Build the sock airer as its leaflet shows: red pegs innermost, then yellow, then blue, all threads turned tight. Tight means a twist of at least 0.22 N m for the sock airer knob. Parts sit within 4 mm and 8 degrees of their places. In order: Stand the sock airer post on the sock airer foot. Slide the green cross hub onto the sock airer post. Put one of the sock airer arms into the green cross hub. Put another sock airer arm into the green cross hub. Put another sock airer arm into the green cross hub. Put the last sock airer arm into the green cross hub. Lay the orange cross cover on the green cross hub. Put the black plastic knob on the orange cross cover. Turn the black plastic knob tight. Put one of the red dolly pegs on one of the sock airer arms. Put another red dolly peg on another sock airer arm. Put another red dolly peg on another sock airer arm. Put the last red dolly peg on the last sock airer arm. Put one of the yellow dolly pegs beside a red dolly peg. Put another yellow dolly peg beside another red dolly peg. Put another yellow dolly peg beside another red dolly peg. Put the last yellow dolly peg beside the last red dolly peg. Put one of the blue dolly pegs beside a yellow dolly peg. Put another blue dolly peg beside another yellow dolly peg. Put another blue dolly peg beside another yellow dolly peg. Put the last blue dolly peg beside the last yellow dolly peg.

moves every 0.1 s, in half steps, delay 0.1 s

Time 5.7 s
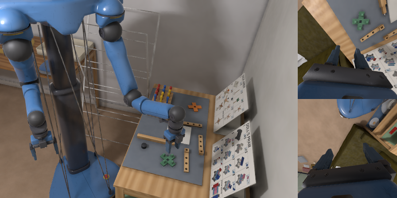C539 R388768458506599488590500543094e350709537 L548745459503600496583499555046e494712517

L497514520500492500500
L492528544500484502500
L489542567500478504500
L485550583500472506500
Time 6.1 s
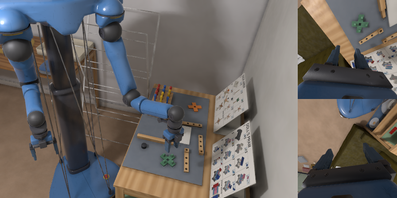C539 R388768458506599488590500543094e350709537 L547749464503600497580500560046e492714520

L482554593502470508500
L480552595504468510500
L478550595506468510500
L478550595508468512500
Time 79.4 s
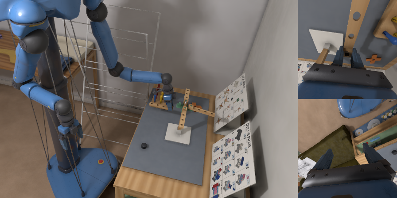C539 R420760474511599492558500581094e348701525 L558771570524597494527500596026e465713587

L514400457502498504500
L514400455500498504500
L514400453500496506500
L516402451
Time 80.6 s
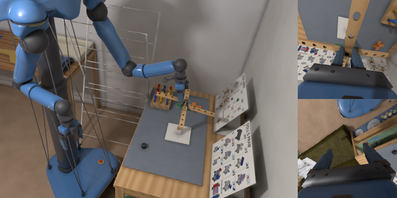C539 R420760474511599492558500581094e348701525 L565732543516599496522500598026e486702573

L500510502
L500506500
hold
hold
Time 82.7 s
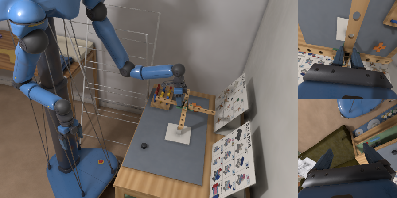C539 R420760474511599492558500581094e348701525 L564739543517598497522500598026e483703574

hold
hold
L498496500
hold
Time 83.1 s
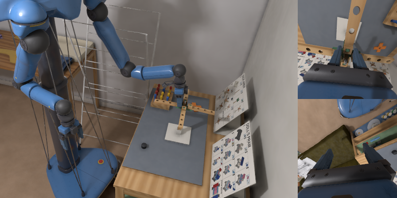C539 R420760474511599492558500581094e348701525 L565740543516599497522500598037e484703573

L498498498500500500464
hold
L498502500
L498506500
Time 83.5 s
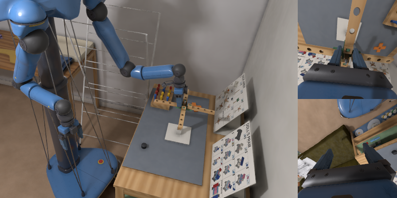C539 R420760474511599492558500581094e348701525 L565739543516599497522500598034e484703573

L498506500500500500509
L498504500
hold
hold
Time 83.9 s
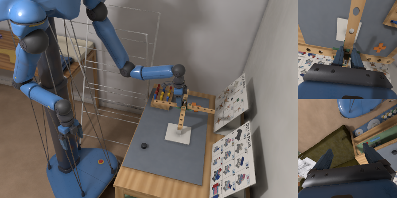C539 R420760474511599492558500581094e348701525 L564740543516599497522500598026e483703573

L500504500
hold
hold
hold
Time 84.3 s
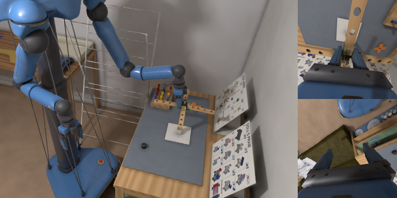C539 R420760474511599492558500581094e348701525 L564741543516599497522500598036e483703574

hold
hold
hold
L500478500
L502456504
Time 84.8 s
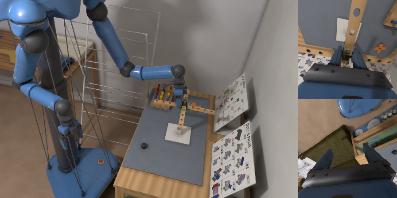C539 R420760474511599492558500581094e348701525 L564741543516599497522500598036e483703574

L515444523500498500500
L530446547500494498500
L543466566498492498500
L551494580498492498516
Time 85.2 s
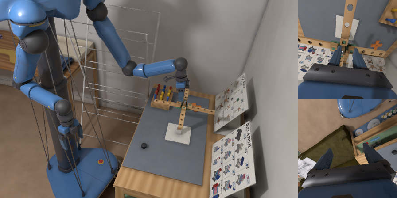C539 R420760474511599492558500581094e348701525 L567731546517599497520500598036e487701574

L556512586500490496500
L554520584500490496500
L549524582500490496500
L547526582500490496500
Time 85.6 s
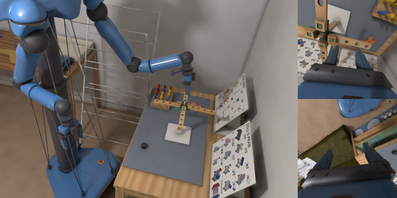C539 R420760474511599492558500581094e348701525 L579731566519598497513501599052e493698581

L547528582500490494500
L545532582500490494500
L543536582500490496500
L542538584500490496500
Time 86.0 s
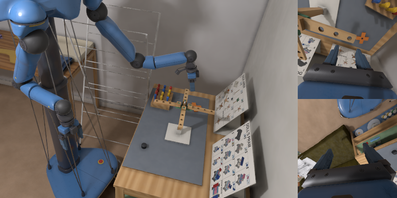C539 R420760474511599492558500581094e348701525 L590738584522597498505501600052e498695589

L537538583502492496500
L533538577502492496500
L529532565500492496500
L522526553500494498500
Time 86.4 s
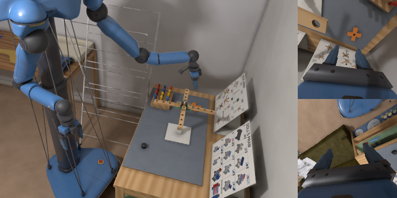C539 R420760474511599492558500581094e348701525 L598746602524597500498501600052e504690596

L514518537
L509512524502498498500
L504506512
hold
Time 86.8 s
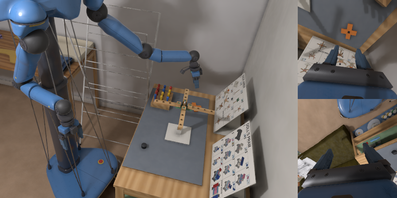C539 R420760474511599492558500581094e348701525 L602751611525597501495501600052e508685600

hold
hold
hold
R500506500 L500506500
R500516500e500516500 L500516500e500516500
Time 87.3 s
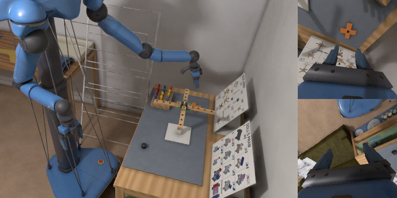C539 R420760474511599492558500581094e348701525 L602751611526597501495500600052e508685600

R500528500e500532500 L500526500e500532500
R500538500e500540500 L500538500e500540500
R500546500e500540500 L500546500e502538500
R500548500e500540500 L500550500e502538500
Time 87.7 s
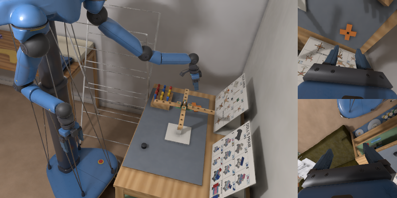C539 R420766474511599492558500581094e348706525 L602757611526597501495500600052e508690600

R500544500e500540500 L500542500e502538500
R500540500e500540500 L500538500e500540500
R500540500e500540500 L500538500e500540500
R500536500e500540500 L500538500e500540500
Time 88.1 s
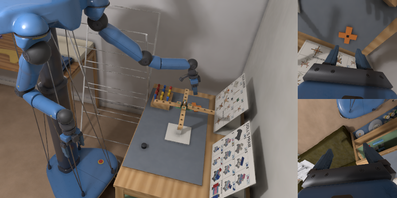C539 R420776474511599492558500581094e348715525 L602767611526597501495500600052e508699600

R500538500e500540500 L500538500e500540500
R498540500e500540500 L500540500e500540500
R498540500e500540500 L500540500e500540500
R500538500e500540500 L500538500e500542500
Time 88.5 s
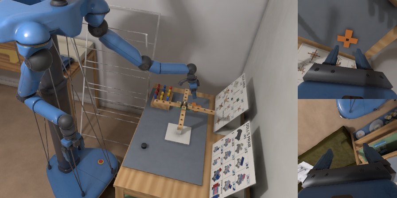C539 R420785474511599492558500581094e348724525 L602776611526597501495500600052e508708600

R500540500e500542500 L500538500e500542500
R500542500e500542500 L498542500e500542500
R500540500e500540500 L498542500e500540500
R500538500e500538500 L500538500e500538500
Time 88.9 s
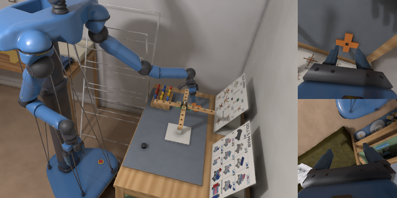C539 R420794474511599492558500581094e348733525 L602785611526597501495500600052e508717600

R500536500e500538500 L500534500e500538500
R500534500e500538500 L500534500e500540500
R500528500e500540500 L500530500e498540500
R500520500e500532500 L500520500e498534500
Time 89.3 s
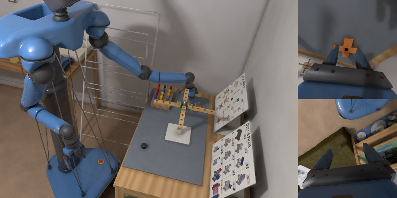C539 R420802474511599492558500581094e348742525 L602794612526597501495500600052e508725600

Re500516500 Le500516500
hold
hold
L498502498
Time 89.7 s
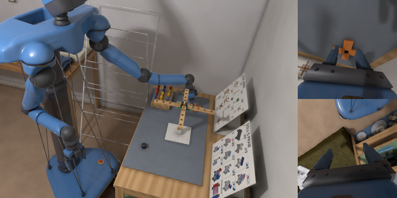C539 R420805474511599492558500581094e348746525 L602796612526597501495500600052e508730600

hold
L500502500
L500512500
L498522500
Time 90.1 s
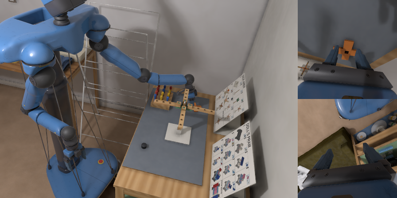C539 R420805474511599492558500581094e348746525 L602796611526597501495500600052e508730600

L498520500500498500500
L498514500
L500512500
L500510500
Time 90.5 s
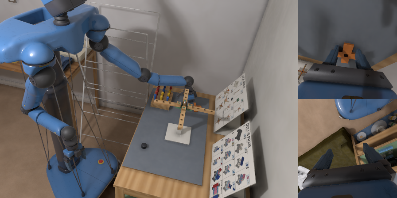C539 R420805474511599492558500581094e348746525 L602800611526597501494500600052e508729600

hold
hold
L500500500500500500460
L500500500500500500460
L500500500500500500460
